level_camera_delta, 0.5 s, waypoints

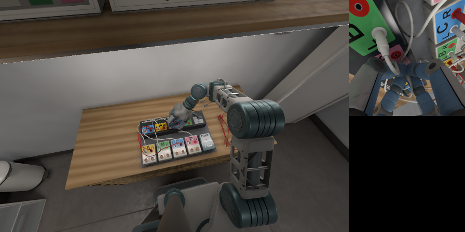R -13 610 296, -50 83 -24, -69 -55 -47, 5, tips 0 -11 155, 11 0 157, 0 13 156, -11 0 158. Base. Head 78 60. Camera 696, 0 87 50, 100 0 0

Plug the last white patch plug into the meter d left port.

R500500499499500499495t500527480i457500461m500460467r543500461 B500500500
